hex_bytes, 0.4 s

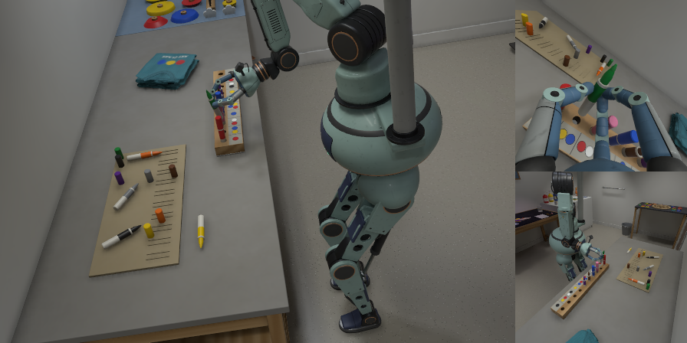R -238 786 1293, -90 31 -31, -32 2 95, 11, tips 0 -21 146, 6 7 144, -8 7 143. Base. Camera 1720, -9 64 76, 99 13 0

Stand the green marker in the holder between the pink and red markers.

64B81B7F576FA95853FFF800800800800800800800800800800800800
